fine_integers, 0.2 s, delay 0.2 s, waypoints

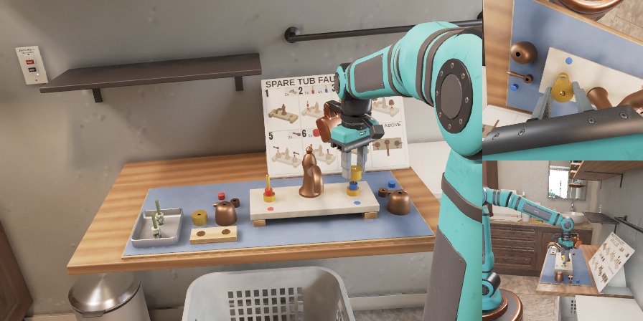R 571 -63 875, 0 0 -100, -40 92 0, 37. Camera -289 292 1364, 90 -8 -44, -14 -99 -9
57105,-6316,87524,6360,-30738,0,3731

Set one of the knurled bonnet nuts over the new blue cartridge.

57101,-6271,84208,6165,-30793,8,1
